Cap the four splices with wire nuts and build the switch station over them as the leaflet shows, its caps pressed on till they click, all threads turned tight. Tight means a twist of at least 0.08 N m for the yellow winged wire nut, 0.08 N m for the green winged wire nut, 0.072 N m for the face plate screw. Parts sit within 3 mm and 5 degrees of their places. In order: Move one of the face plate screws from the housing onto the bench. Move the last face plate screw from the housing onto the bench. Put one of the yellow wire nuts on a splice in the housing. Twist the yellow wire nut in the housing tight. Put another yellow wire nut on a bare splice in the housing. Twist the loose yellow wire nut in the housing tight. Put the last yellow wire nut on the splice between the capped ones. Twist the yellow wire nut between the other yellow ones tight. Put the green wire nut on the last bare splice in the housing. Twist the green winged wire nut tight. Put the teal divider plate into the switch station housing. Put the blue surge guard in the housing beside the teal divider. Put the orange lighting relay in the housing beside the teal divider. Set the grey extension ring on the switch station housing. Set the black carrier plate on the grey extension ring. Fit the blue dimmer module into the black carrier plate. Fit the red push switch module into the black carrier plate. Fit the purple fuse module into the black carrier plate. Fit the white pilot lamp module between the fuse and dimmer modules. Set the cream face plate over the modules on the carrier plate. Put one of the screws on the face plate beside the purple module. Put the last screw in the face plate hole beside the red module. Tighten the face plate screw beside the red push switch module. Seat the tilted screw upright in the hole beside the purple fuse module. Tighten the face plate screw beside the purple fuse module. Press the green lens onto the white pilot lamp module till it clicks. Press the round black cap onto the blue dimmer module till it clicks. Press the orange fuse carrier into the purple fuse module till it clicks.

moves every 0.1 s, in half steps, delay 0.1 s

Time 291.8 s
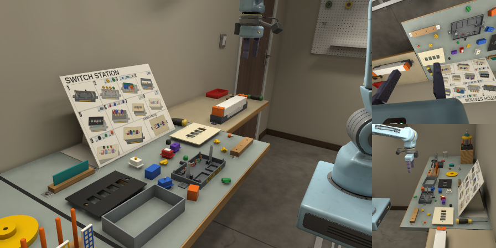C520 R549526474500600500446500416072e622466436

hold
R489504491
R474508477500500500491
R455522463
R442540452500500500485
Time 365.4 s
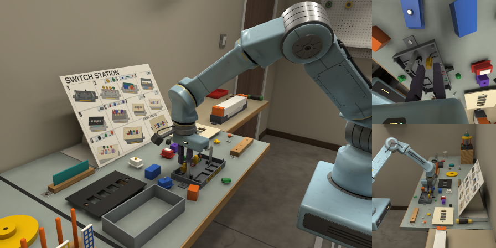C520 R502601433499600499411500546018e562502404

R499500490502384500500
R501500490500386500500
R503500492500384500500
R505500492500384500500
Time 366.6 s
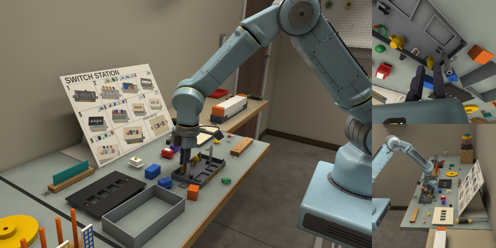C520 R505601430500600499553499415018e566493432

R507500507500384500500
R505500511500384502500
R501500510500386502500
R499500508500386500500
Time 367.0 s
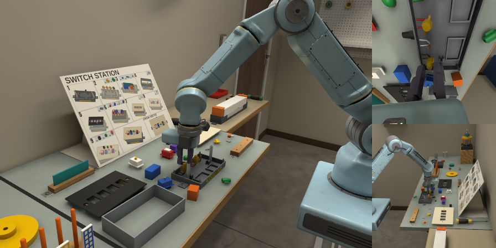C520 R507600431499600499599501486018e566493442

R497502508500386500500
R497502510500386500500
R495500508500388500500
R493500505500390500500
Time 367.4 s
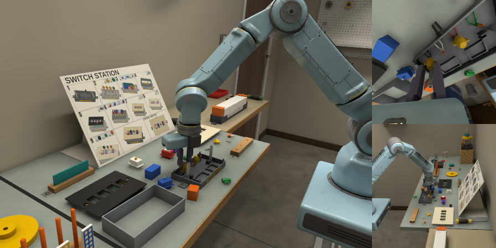C520 R506601433500600499575501566018e566496452

R494504503500396500500
R494508503500408500500
R494516501500442500500
R498520498500478500494
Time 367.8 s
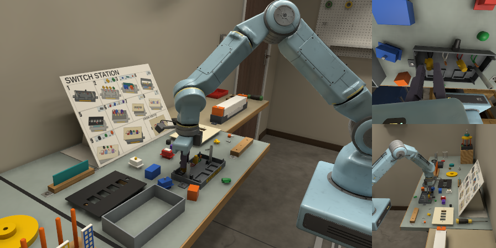C520 R505602434500600499513501599018e564500458

R500516496
R500506496500504500500
R502502498500534500500
R504500498500570500500e501486472
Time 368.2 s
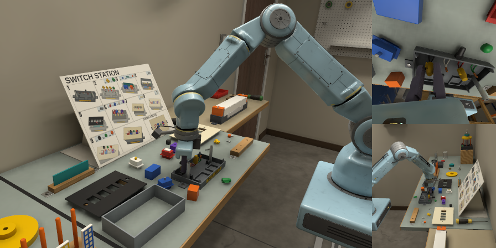C520 R505604433500600499513501599018e563501457

R504500496500594500500
R504500496500604500500
R505500494500610500495
R503500494500612500500
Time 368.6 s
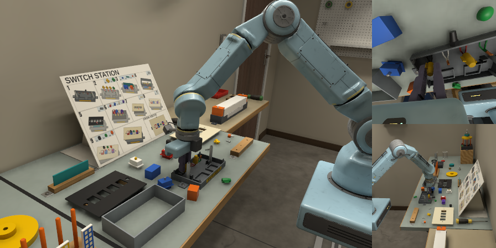C520 R506604433500600499574501567014e564497449

R503500494500612502500
R501500494500612500500
R499500494500610500500e501494452
R497500494500610500500
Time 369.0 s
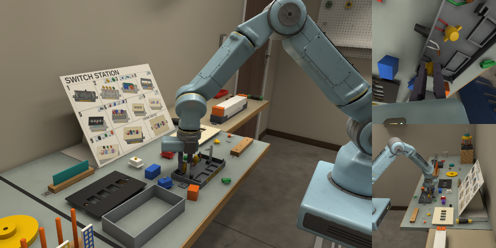C520 R506605431500600499599500489013e564495440

R495500493500608500500
R494500495500608500500
R492500495500610500500
R492498497500612500500
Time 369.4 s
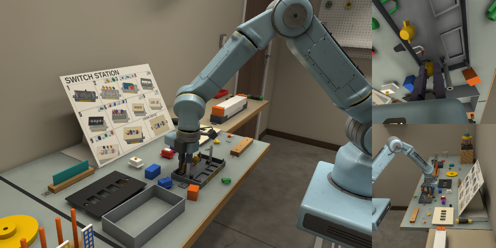C520 R506605430500600499560500420013e564495431

R490498499500612500500
R490498501500610500500e495508453
R490498503500610500500e495508451
R492498503500610500500e496510455
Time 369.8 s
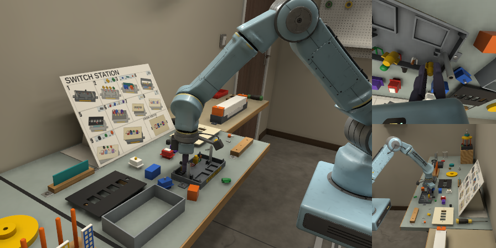C520 R504605430500600499480499402013e563497420

R491498505500610500500e496512457
R493498507500612500500e496514457
R493498507500608500500e496516457
R495498508500610500500e496518457
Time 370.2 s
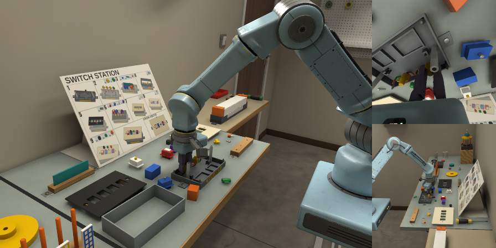C520 R503605430500600499414499449013e562500411

R497498510500612500500e496518457
R499498510500612500500e494520457
R499498508500610500500e496524455
R501498508498608500500e496526455
